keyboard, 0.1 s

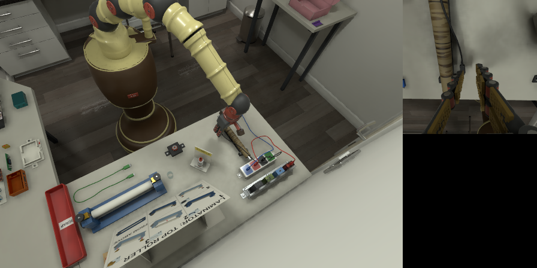R 132 868 492, -11 98 15, -82 0 -57, 25. Base. Camera 1757, 4 88 48, 100 -4 0

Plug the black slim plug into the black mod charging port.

> f2 w4 e1 l1
